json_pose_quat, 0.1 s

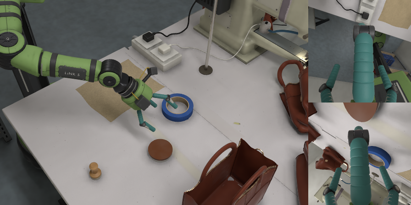R 585 -489 93, 65 2 -76, -76 -3 -65, 102. L 477 -5 413, 0 0 -100, 0 -100 0, 102. Camera 629 -1184 935, -7 66 -75, 100 9 -1
{"right": {"position": [0.585, -0.489, 0.093], "rotation": [0.250, -0.675, 0.651, -0.241], "gripper": 0.102}, "left": {"position": [0.477, -0.005, 0.413], "rotation": [0.000, -1.000, 0.000, 0.000], "gripper": 0.102}}

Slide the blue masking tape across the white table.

{"right": {"position": [0.638, -0.444, 0.084], "rotation": [0.253, -0.699, 0.628, -0.229]}, "left": {"position": [0.477, -0.005, 0.412]}}
